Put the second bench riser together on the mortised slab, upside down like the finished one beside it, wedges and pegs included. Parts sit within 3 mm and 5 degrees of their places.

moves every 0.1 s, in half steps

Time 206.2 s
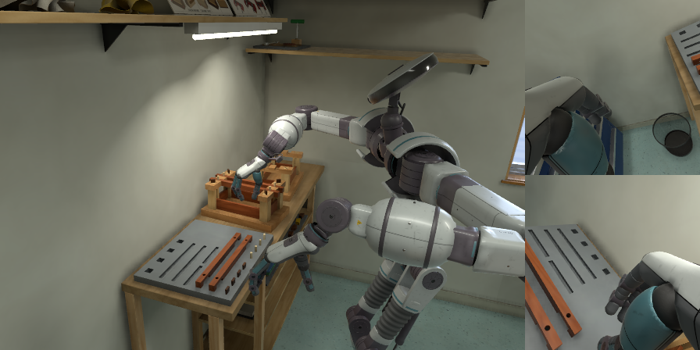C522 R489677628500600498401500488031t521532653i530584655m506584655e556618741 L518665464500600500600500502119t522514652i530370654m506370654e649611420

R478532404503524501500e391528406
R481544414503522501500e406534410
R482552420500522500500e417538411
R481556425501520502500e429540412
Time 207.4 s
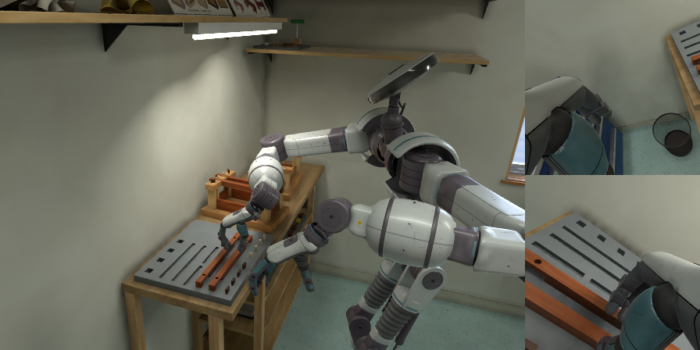C522 R477708580499600500405499533031t521532653i530584655m506584655e517642685 L518665464500600500600500502119t522514652i530370654m506370654e649611420

R497512484500504500500
hold
hold
hold
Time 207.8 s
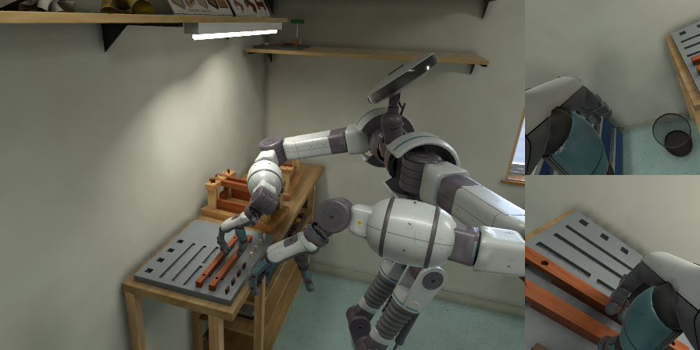C522 R477710578499600500406499534031t521532653i530584655m506584655e516644682 L518665464500600500600500502119t522514652i530370654m506370654e650611420

hold
R499518498
R500532500t500503500i500498500m500498500
R501542502t500506500i500495500m500494500
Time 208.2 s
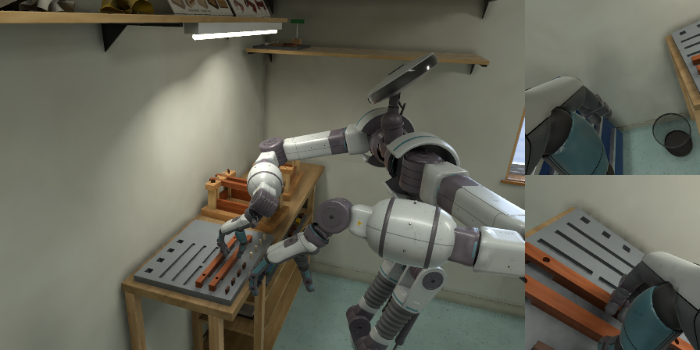C522 R477713578500600501406500534030t521533653i530584655m506583655e517646682 L518665464500600500600500502119t522514652i530370654m506370654e649611420

R499536503i500495500
R501526502t500505500i500495500m500494500e504506498
R500516500t501500500m500501500
Rt501511497i500493498m500498499
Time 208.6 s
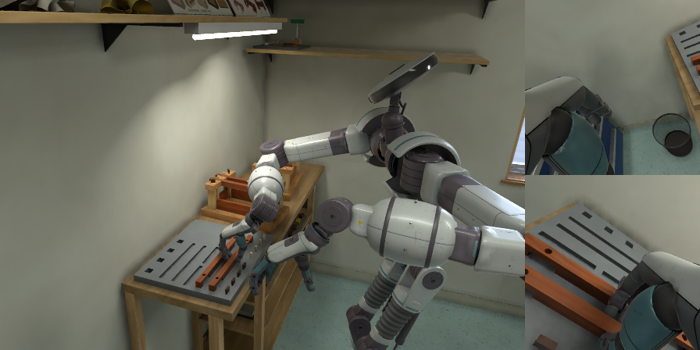C522 R477717578499600501406498534020t521537654i530578655m506576654e517647681 L518665464500600500600500502119t522514652i530370654m506370654e650611420

Rt502524492i500487495m500495497
Rt503530489i499483493m500491496
Rt503529489i499483494
Rt503530489i499482494m501490497
